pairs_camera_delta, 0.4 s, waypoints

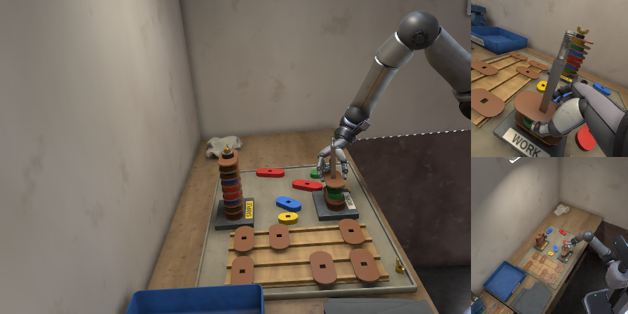R 278 58 1145, 10 98 -19, -99 11 6, 32, tips 13 9 105, 13 69 105, 5 38 54, -8 35 48. Base. Camera 622, -11 -92 -38

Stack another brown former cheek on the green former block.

position x=+3 y=+26 z=+11 rotation rx=+0.1 ry=+0.0 rz=+0.1 grip=-15 thumb thumb_x=-1 thumb_y=+7 thumb_z=-1 index index_x=+0 index_y=-7 index_z=+0 middle middle_x=+0 middle_y=+0 middle_z=+0 ring ring_x=+0 ring_y=+0 ring_z=+0 | base forward=+0 left=+0 turn_left=+0.0
